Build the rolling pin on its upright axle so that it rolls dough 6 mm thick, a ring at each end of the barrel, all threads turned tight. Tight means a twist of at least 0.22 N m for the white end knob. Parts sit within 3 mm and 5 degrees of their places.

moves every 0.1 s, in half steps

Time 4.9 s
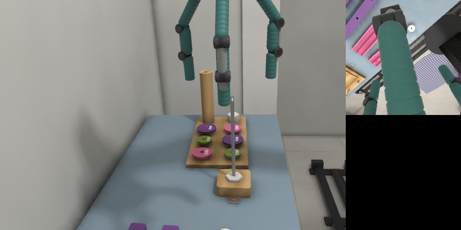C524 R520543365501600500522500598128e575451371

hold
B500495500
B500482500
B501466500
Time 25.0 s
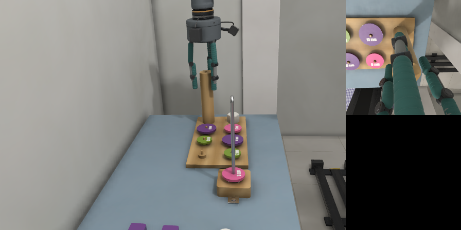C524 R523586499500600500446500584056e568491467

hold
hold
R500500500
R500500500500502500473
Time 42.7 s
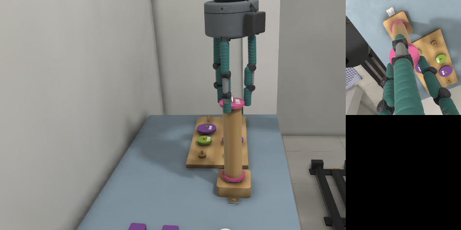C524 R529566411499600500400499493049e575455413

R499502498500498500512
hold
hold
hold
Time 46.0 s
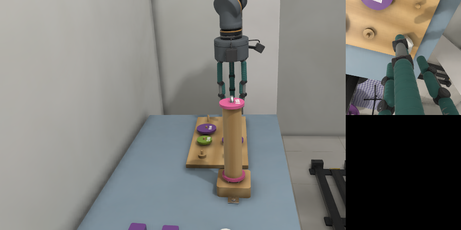C524 R543600495500600500423500564048e574483470

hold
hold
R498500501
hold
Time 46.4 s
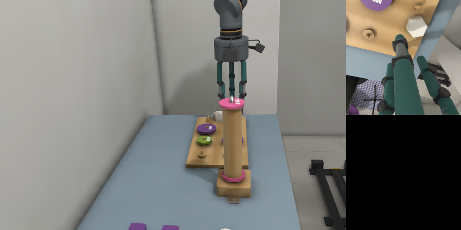C524 R542600495500600500423500564048e574483470

R500500500
hold
R497500502500494500500
R491500504500482500500
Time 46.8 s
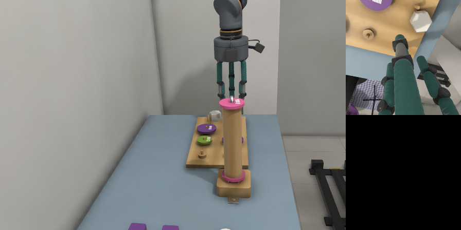C524 R542600495500600500422500562048e574483470

R485500506500472500500
R483500508500466500500
R482502509500464500500
R482500509500462500500
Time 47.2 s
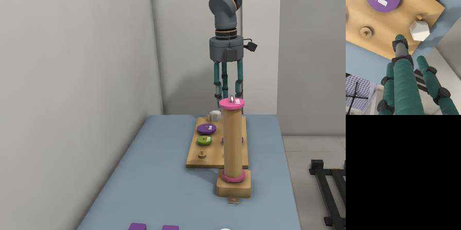C524 R539600497500600500409500542048e573486470

R480500510500462500500
R480500510500462500500
R480500510501462502500
R481500512501462502500
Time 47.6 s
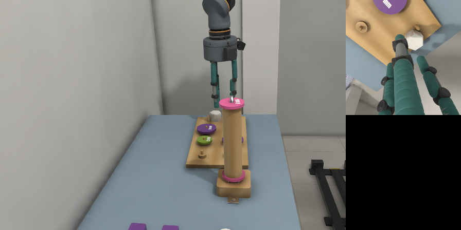C524 R535600499500600500401500515048e572490471

R480500510500462500500
R480502510500462500500
R482502509500466500500
R486500508500470500500
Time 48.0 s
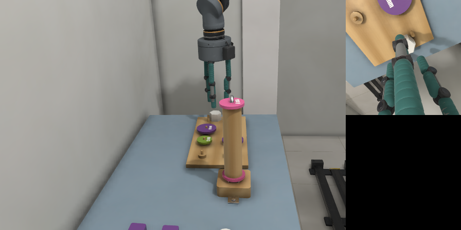C524 R530600501500600500401500487048e571495472

R489500506501478502500
R494500502501490502500
hold
R498500501500500500500
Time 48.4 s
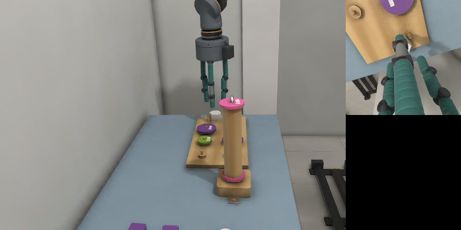C524 R529600501500600500403500477048e570496472

R500500500
hold
R501504502
R502512503
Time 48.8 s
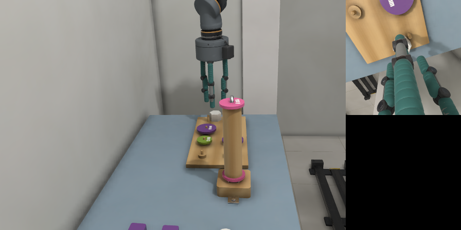C524 R529600501500600500403500477048e570496472

R502524503500502500500
R502540503
R500548503500502500500
R500542503
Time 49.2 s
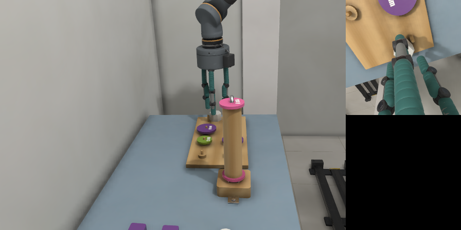C524 R529608502500600500402500478048e570502473

R500534500
R500524500
R500514500
hold
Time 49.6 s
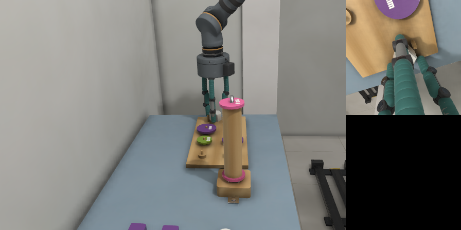C524 R530613502500600500402500478048e569507473

hold
hold
R500500500500500500483
hold
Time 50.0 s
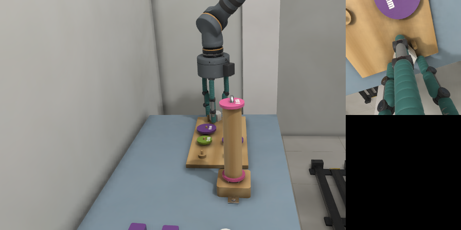C524 R530614502500600500402500478045e569507473

hold
hold
hold
hold
R498494501500500500496
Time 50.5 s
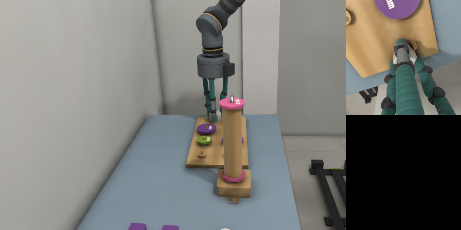C524 R530614502500600500402500478034e569507473

R498482501
R500460497500498500500
R502440489
R500428467500496500500
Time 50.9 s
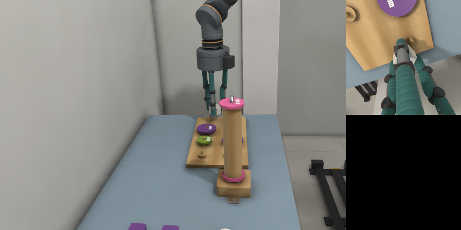C524 R529606502499600500403499478034e570499472

R502430439499494498500
R501434417499492498490
R501438407499494498500
R500438403499494498500
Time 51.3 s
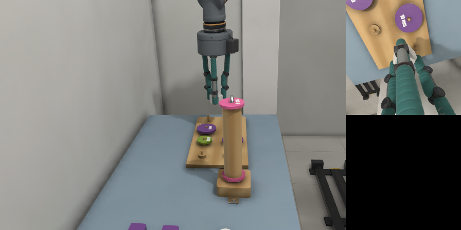C524 R529591486499600501404499473034e571481463

R500438403498492497500
R499438406498492497500
R498438404498494497500
R500438403499494498500
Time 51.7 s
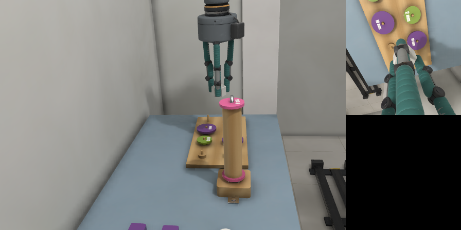C524 R529578466499600500405499468033e573467449

R500438403499492498500
R499438406499492498500
R499438406499494498500
R498438404499494498500
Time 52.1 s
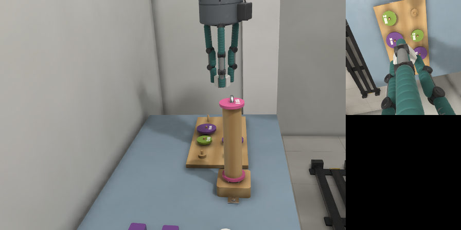C524 R529564446499600500407499463033e578458436

R500438403499492498500
R498438404499492498500
R499438406499494498500
R497440410499494498500
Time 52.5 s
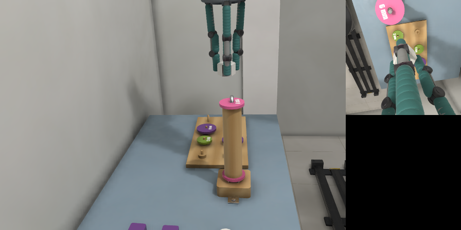C524 R529551426499600500409499459033e583452424

R499446418499494498500
R498458434
R500474457500496500500
R500486477
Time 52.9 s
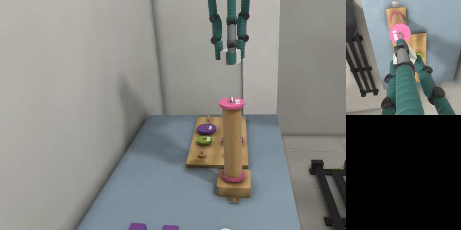C524 R529542412500600500410500456033e585450416

hold
R499498498
hold
hold
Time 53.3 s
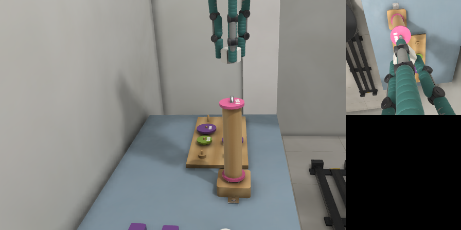C524 R529541411500600500411500455033e585449416

R501508502
R501520502
R498536501
R498550501
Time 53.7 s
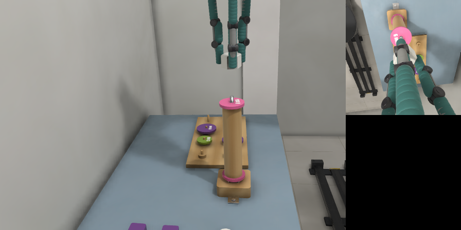C524 R529545411500600500411500455033e584450416

R499558498
R500556500
R500542500
R500526500
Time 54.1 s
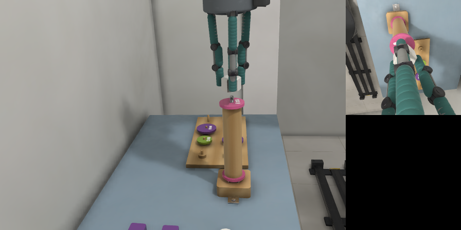C524 R528556411500600500411500455033e580453416

R502518499
R500514500
R500514500
R500512500
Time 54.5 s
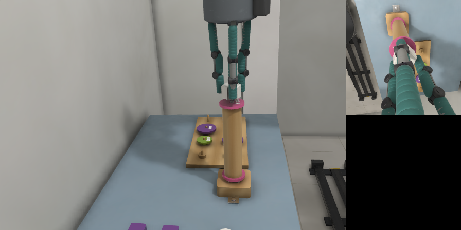C524 R528560411500600500411500455033e578454415

R500510500
R500506500
R500504500
hold
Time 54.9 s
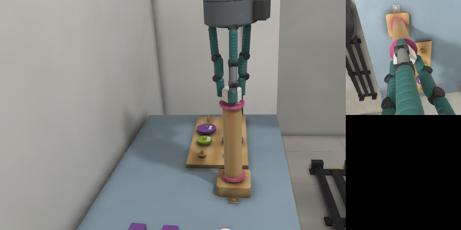C524 R529561411500600500411500455033e578455415

hold
R500502500500536500500
R500502500500574500500e496496488
R500502500498598501500
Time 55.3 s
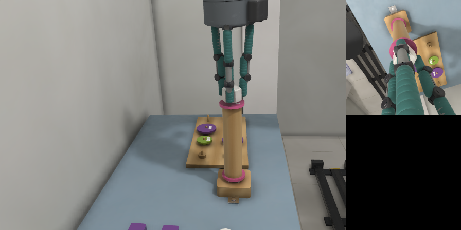C524 R529561411500600500401500488033e577454414

R499502498500606500500
R499502498498612501500
R498502501498612501500
R498502501498612501500
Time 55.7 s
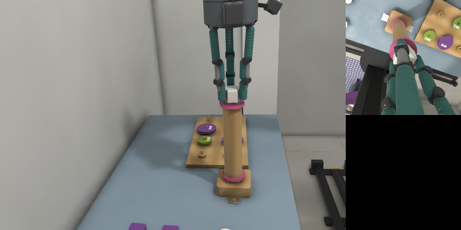C524 R529561411500600500424500565033e577454412

R499502498498610501500
R499502498498610501500
R499502498498610501500
R498502501498612501500
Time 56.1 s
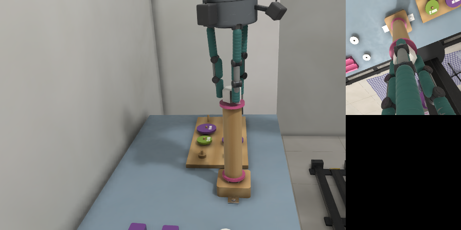C524 R529561411501600500496500600033e576453410

R500502500500610503500
R499502498500610503500
R497502500500612503500
R497502500498612501500
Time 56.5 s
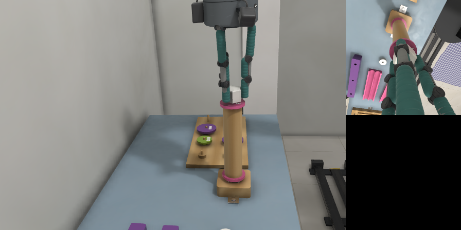C524 R529561411501600500570500571033e576453408

R497502500500610503500
R497502500500612503500
R498502501501610502500
R498502501501610502500
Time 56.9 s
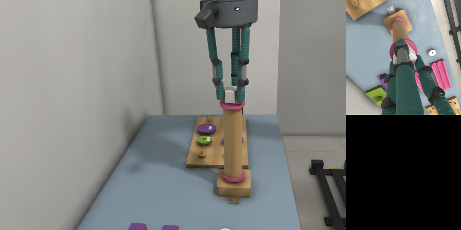C524 R529561411501600500600499497033e576454406

R498502501501610502500
R498502501501612502500
R498502501501610502500
R498502501501602502500
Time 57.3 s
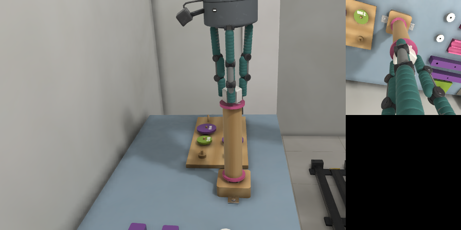C524 R529561411500600500567499425033e576454404

R498502501501586502500
R498502501501552502500
hold
hold
